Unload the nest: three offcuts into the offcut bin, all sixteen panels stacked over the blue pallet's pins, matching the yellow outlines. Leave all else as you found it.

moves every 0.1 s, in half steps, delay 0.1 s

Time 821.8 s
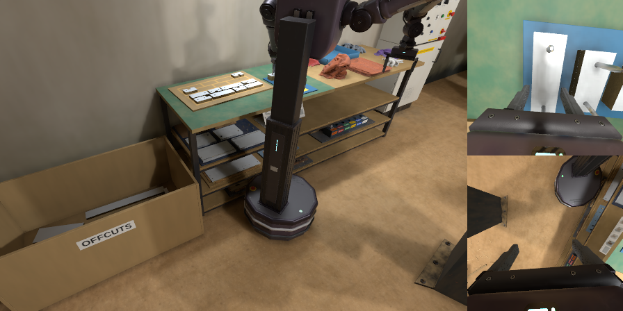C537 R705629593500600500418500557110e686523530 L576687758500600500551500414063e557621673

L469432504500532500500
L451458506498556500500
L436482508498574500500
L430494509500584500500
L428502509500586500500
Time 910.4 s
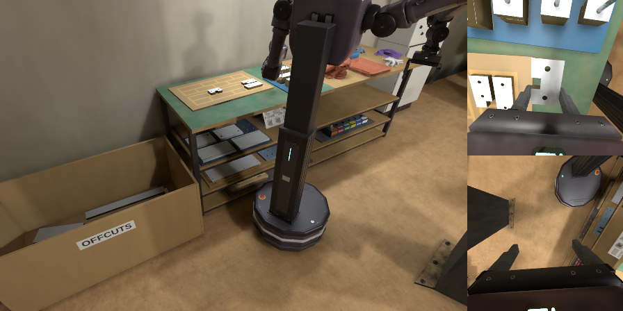C537 R720629570500600500418500557110e701523508 L566675697499600500553501415054e543631616

L608488508
L606494507
L606494505500502498500
L606496505
L592496504
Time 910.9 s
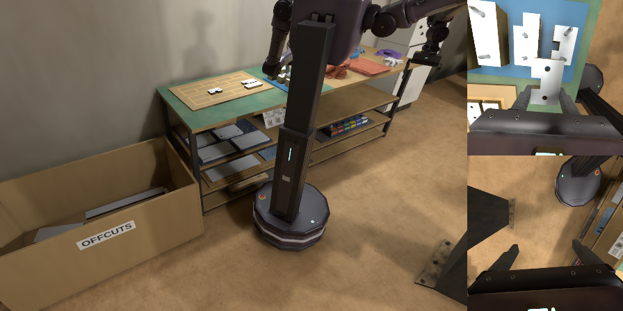C537 R720629570500600500418500557110e701523508 L596672699500600500552500414054e550631628

L572496503500502500500
L542504501
L518512500
L504510501
L498506500
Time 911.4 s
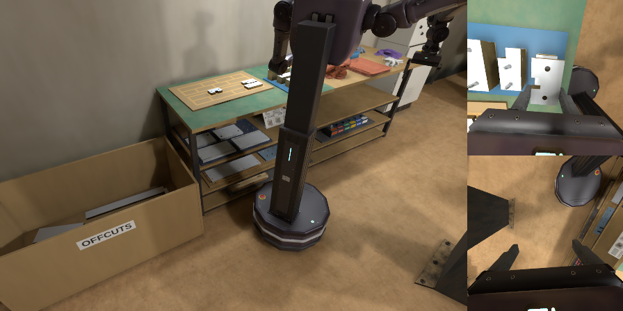C537 R720629570500600500418500557110e700523508 L610674699500600500551500414054e557631632

L496502499
hold
hold
hold
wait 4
L496500499
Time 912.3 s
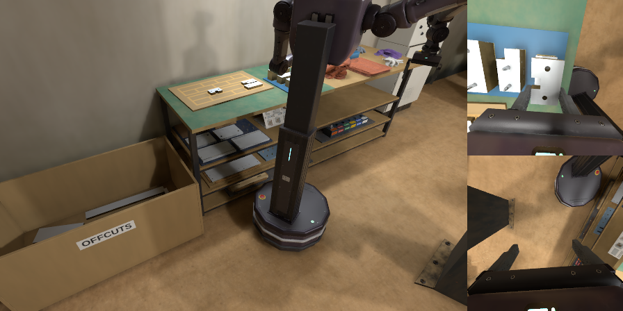C537 R720629570500600500418500557110e701523508 L610675699500600500551500414054e557631632

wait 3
L496500501
L496504503
L496512501
L498518500
L498522500
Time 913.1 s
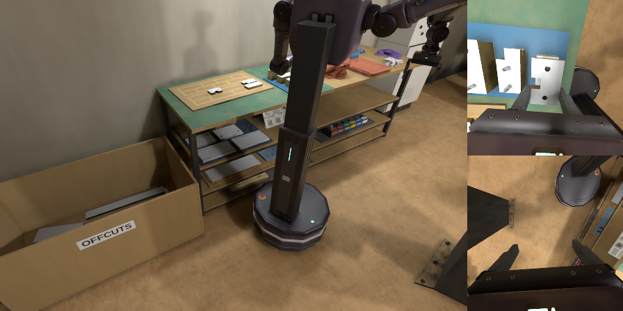C537 R720629570500600500418500557110e701523508 L610677700500600500551500414054e558631631

L496524499
L496538499
L496550499
L496538499
L496520499500500500510
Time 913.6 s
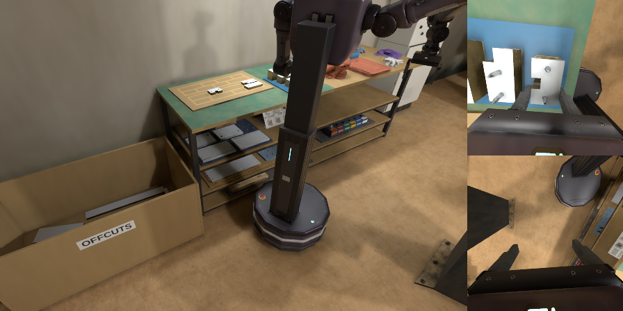C537 R720629570500600500418500557110e701523508 L610687700500600500551500414054e563631627

L496508499500500500509
hold
hold
hold
hold
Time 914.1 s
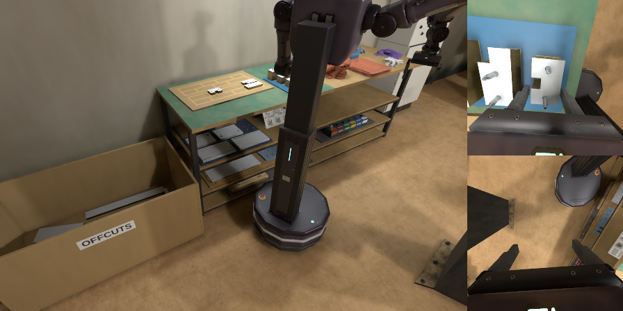C537 R720629570500600500418500557110e701523508 L610688700500600500551500414063e563631626

hold
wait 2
L496482499
L492464501500502498500
L475444509500508498500
L453434518500514500500
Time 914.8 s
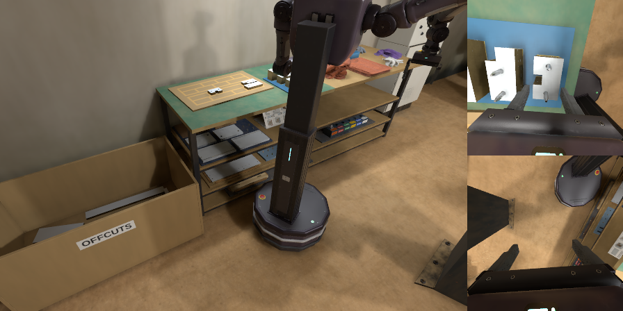C537 R720629570500600500418500557110e701523508 L608681701500600500548500413063e560631628

L426452527500524500500
L407478535500532500500
L399494536500534500500
L397498535500536500500
L395502533500538500500
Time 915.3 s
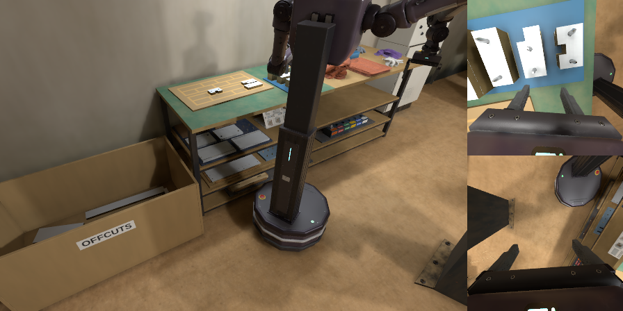C537 R720629570500600500418500557110e701523508 L584674710501600500522500402063e553631628

L393504533500538500500
L394512529500538502500
L396518527500540502500
L396526525500540500500
L397532521500540500500
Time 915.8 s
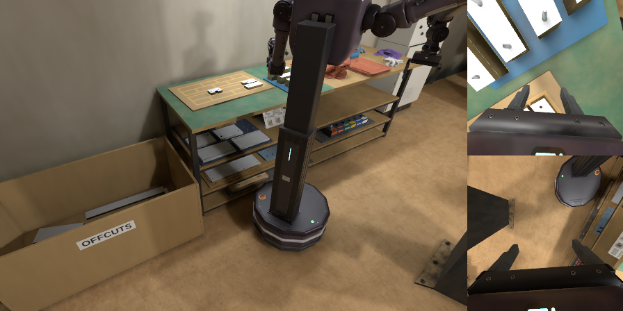C537 R720629570500600500418500557110e701523508 L555678718500600499485499401063e554631629

L399536517502542500500
L398534513502544500500
L396528509500546500500
L392518507500548502500
L391510500502552502500
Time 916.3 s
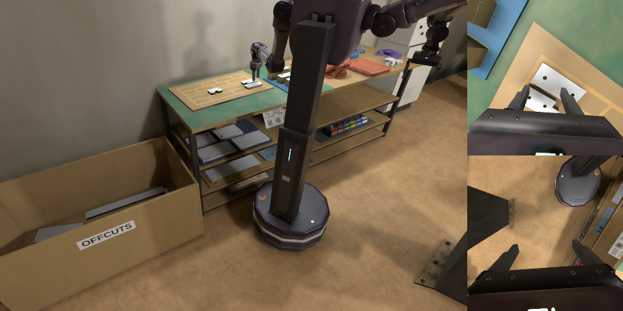C537 R720629570500600500418500557110e701523508 L527687722500600499445499417063e551630635

L392502494502554500500
L393498488500558500500
L393496482500566500500
L397498473500576500500
L402498465500584500500e447484505
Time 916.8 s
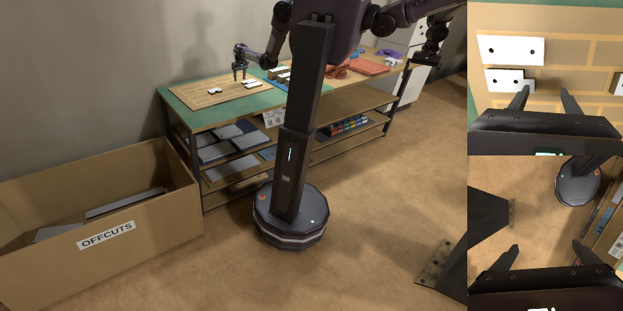C537 R720629570500600500418500557110e701523508 L498687718500600499407500463063e540626640

L407498458502588500500e443484501
L412498450502588500500
L421500442500588502500
L427498436500588502500
L436496435500584500500
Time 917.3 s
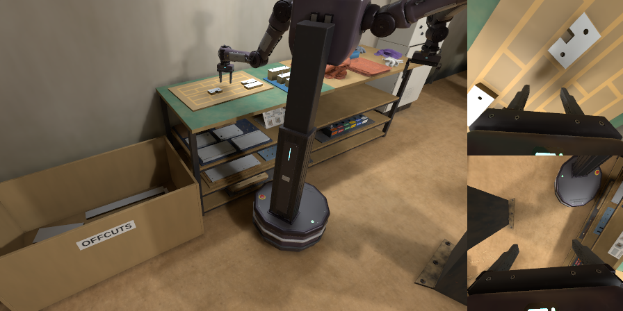C537 R720629570500600500418500557110e701523508 L475687705500600500410500545063e526622637

L446494437500574500500
L460496447500558500500
L471498458500542500500
L483502474500526500500
L492506485498514500500
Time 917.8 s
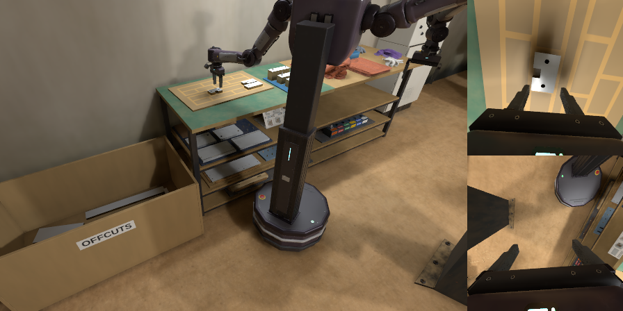C537 R720629570500600500418500557110e701523508 L464687692500600500443500582063e518620632

L497506494
L498504498
hold
hold
hold
hold
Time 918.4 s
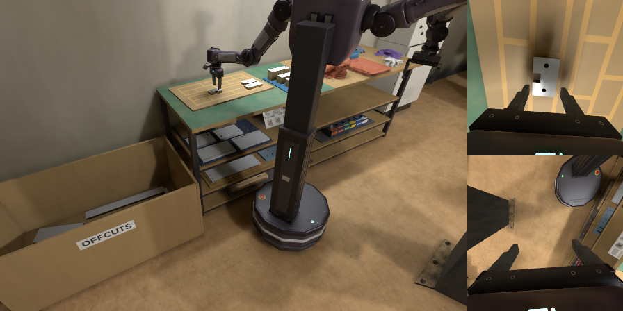C537 R720629570500600500418500557110e701523508 L464688692500600499445500583063e517619632

hold
L504498499
hold
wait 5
L499506496
L499514494
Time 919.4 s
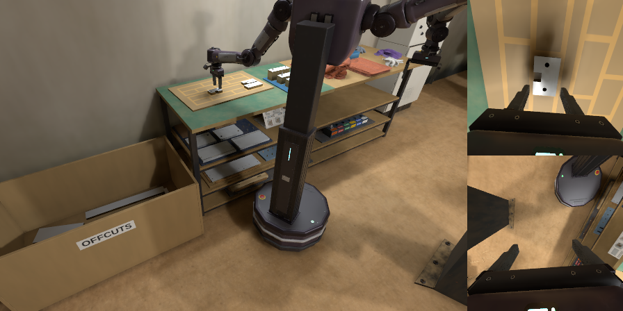C537 R720629570500600500418500557110e701523508 L464688692500600500445500583063e517619631

L499520496
L500524498502500500500
L500522500
L501520496500500500460
L498512498500500500460
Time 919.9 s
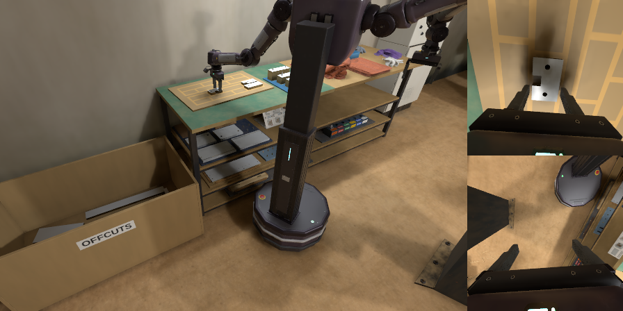C537 R720629570500600500418500557110e701523508 L464694691500600500445500583063e515619630

L500508498500502500460
hold
hold
L500498498500500500460
L500498498500500500490
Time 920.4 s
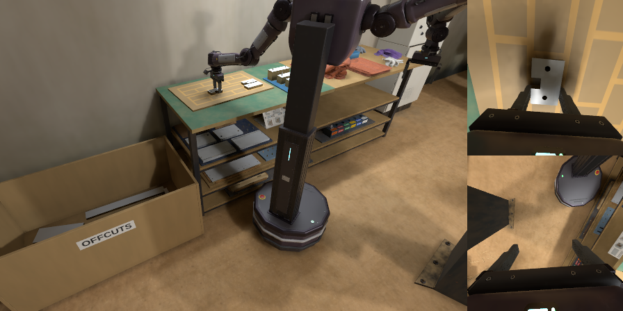C537 R720629570500600500418500557110e701523508 L464696691500600500445500584054e515619630

L500498498502500500490
L500498498502500500490
hold
hold
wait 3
L498482498
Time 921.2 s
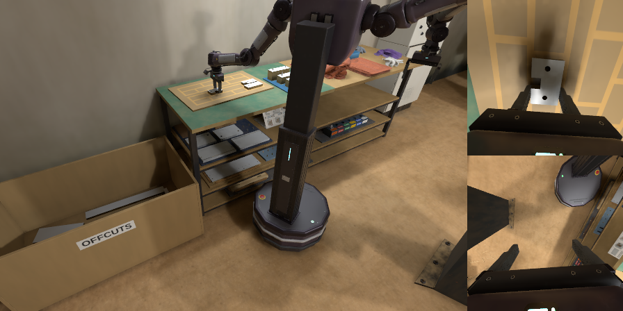C537 R720629570500600500418500557110e701523508 L464696691500600500445500584054e515619629

L500464500500498500500
L509454511500486500500
L519454523500472500500
L535470545500450500500
L549490561498430500500
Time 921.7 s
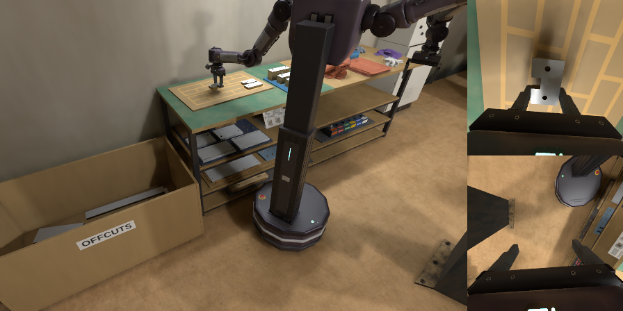C537 R720629570500600500418500557110e701523508 L468686697500600501428499570054e521621634

L562498566498418500500
L568498565502414500500
L577498558502412500500
L583498549500412500500
L587498541500412500500
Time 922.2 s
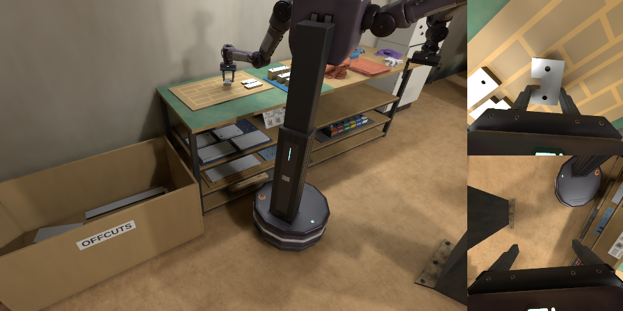C537 R720629570500600500418500557110e701523508 L488686714500600499400500495054e535625640

L592498536502412500500
L599498529502418500500
L604498521500428500500
L605490513500438500500
L604482507500444500500
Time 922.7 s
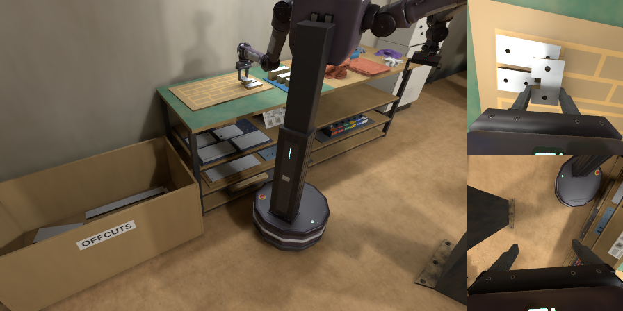C537 R720629570500600500418500557110e701523508 L516685721499600500429499430054e547629637

L603474499500448498500
L601466495500452498500
L600462490500454500500
L599464486500454500500
L601470483500456498500
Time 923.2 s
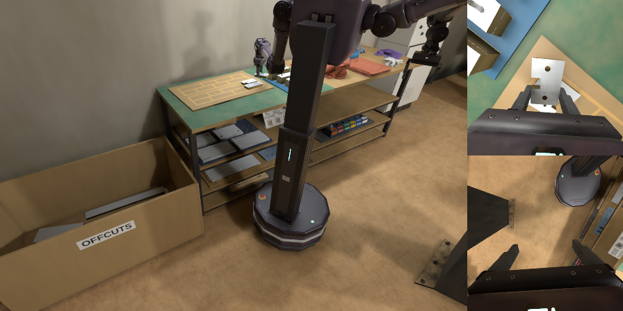C537 R720629570500600500418500557110e701523508 L544677720499600500468500405054e553631630

L601474479500458498500
L602482475500458500500
L602488473500458500500
L601494470498460498500
L601496470500462498500
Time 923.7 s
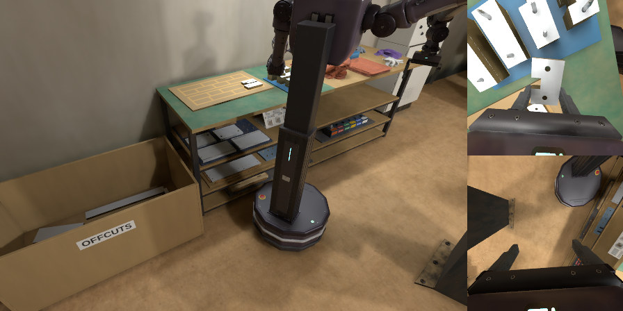C537 R720629570500600500418500557110e701523508 L573673713500600500507500400054e553632627

L601496468500462498500
L599496464500462498500
L598496462500464500500
L594498461500468500500
L579498468500472498500
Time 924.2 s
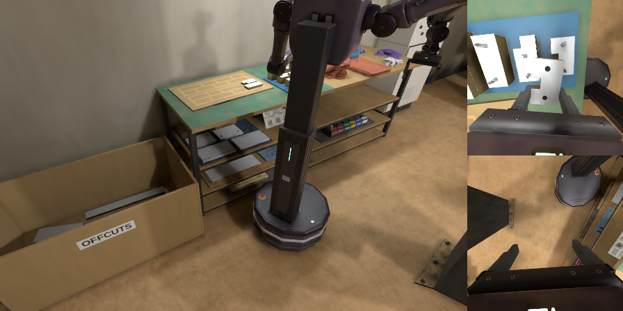C537 R720629570500600500418500557110e701523508 L601672703499600500540500409054e554631630

L559500477500478498500
L534506486498488498500
L513512494
L502510496500498500500
L498506498
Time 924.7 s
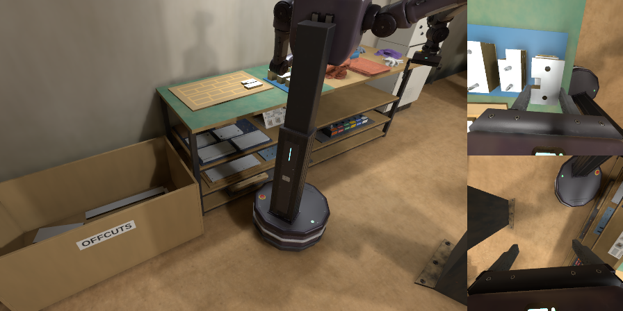C537 R720629570500600500418500557110e700523508 L610674700500600500550500414054e557631631

hold
hold
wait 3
L494500501
hold
hold
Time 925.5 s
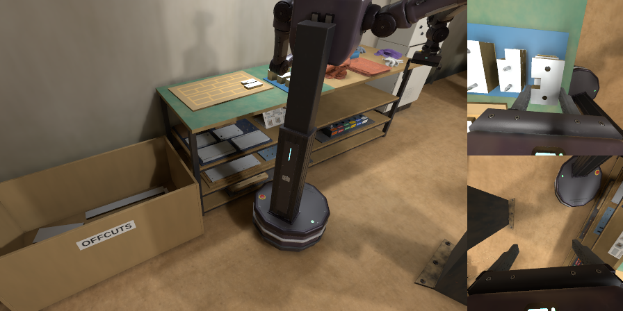C537 R720629570500600500418500557110e700523508 L610674700500600500550500414054e557631631

hold
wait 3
L498500498
L498504498500498498500
L498512498
L498518500
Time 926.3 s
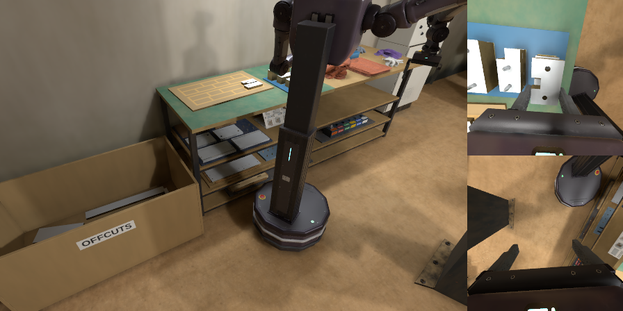C537 R720629570500600500418500557110e700523508 L610676700501600500551500414054e558631630

L498520500
L498522500
L498522500
L496518499
L496514498
